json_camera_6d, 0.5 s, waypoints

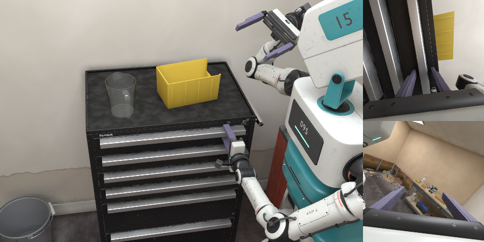R 231 -254 1352, -77 42 -48, -60 -75 29, 128. L 180 48 1706, -18 -57 80, 2 -82 -58, 50. Camera 1123, 3 -80 -60
{"right": {"position": [0.231, -0.254, 1.352], "rotation": [0.242, -0.507, -0.828, -0.596, -0.751, 0.285], "gripper": 0.128}, "left": {"position": [0.180, 0.048, 1.706], "rotation": [-0.983, 0.087, -0.164, 0.024, -0.817, -0.576], "gripper": 0.050}}

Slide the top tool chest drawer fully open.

{"right": {"position": [0.231, -0.254, 1.352], "rotation": [0.242, -0.507, -0.827, -0.596, -0.751, 0.285], "gripper": 0.128}, "left": {"position": [0.179, 0.045, 1.712], "rotation": [-0.982, 0.090, -0.165, 0.021, -0.820, -0.572], "gripper": 0.010}}
